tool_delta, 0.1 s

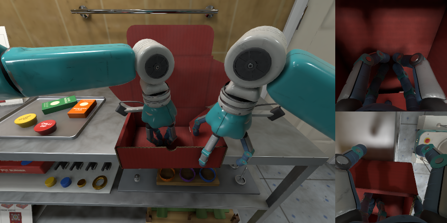R 119 258 232, -2 99 13, -70 8 -71, 101, tips 0 -57 123, 57 0 123, 0 58 123, -58 0 123. L -12 281 279, 8 100 6, -72 2 69, 14, tips 0 13 123, 12 0 123, 0 -14 124, -13 0 123. Base. Head 0 34. Camera 1057, 0 56 83, 100 0 0

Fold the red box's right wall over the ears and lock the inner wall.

R512495511498510500494i500500500m500494501r503500500 L506500517501501500505t500503502i532500507m500499501r500500500 B500500500
